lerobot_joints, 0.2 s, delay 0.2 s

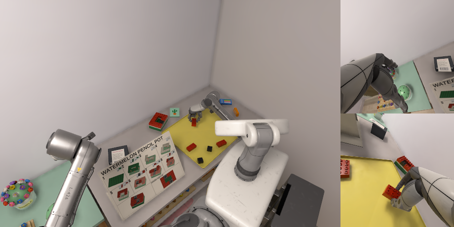R joints 6 38 17 106 59 -87 -28, 534 -502 877, 0 0 -100, 85 53 0, 13, tips 15 31 134, 17 72 135, 7 47 75, -11 43 67. L joints 62 70 -29 124 71 -98 59, 606 295 1239, 0 0 -100, -100 0 0, 104, tips 9 10 133, 25 -112 135, 6 -113 135, -11 -113 131. Torso joints 761. Base. Camera 17 417 1913, 46 -57 -68, -79 -62 -1
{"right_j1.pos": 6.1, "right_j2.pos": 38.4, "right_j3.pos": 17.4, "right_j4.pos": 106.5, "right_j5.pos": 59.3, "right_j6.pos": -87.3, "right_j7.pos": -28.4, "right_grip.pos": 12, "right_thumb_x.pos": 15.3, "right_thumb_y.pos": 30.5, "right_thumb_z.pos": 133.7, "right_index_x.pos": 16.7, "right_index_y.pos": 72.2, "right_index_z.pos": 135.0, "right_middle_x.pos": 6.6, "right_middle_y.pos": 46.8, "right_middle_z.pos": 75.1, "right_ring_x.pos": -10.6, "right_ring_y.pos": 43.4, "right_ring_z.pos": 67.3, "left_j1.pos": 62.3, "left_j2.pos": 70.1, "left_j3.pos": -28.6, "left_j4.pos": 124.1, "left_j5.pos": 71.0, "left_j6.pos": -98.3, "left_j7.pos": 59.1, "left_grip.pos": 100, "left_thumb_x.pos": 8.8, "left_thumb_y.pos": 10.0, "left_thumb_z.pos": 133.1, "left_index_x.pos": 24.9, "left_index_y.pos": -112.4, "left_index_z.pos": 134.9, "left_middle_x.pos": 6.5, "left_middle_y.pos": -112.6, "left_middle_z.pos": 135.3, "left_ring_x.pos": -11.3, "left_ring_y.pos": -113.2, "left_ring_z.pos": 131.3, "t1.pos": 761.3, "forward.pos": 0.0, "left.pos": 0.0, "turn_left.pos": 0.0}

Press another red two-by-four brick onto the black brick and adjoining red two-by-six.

{"right_j1.pos": 16.4, "right_j2.pos": 34.1, "right_j3.pos": 8.8, "right_j4.pos": 103.0, "right_j5.pos": 47.7, "right_j6.pos": -86.1, "right_j7.pos": -16.8, "right_grip.pos": 0, "right_thumb_x.pos": 17.2, "right_thumb_y.pos": 52.8, "right_thumb_z.pos": 126.4, "right_index_x.pos": 19.9, "right_index_y.pos": 49.4, "right_index_z.pos": 127.5, "right_middle_x.pos": 6.6, "right_middle_y.pos": 46.9, "right_middle_z.pos": 70.0, "right_ring_x.pos": -10.6, "right_ring_y.pos": 44.4, "right_ring_z.pos": 62.3, "left_j1.pos": 62.2, "left_j2.pos": 70.2, "left_j3.pos": -28.5, "left_j4.pos": 124.2, "left_j5.pos": 71.1, "left_j6.pos": -98.3, "left_j7.pos": 59.1, "left_grip.pos": 100, "left_thumb_x.pos": 8.8, "left_thumb_y.pos": 10.0, "left_thumb_z.pos": 133.1, "left_index_x.pos": 24.9, "left_index_y.pos": -112.4, "left_index_z.pos": 134.9, "left_middle_x.pos": 6.5, "left_middle_y.pos": -112.6, "left_middle_z.pos": 135.3, "left_ring_x.pos": -11.3, "left_ring_y.pos": -113.2, "left_ring_z.pos": 131.3, "t1.pos": 761.7, "forward.pos": 0.1, "left.pos": -0.1, "turn_left.pos": 0.0}
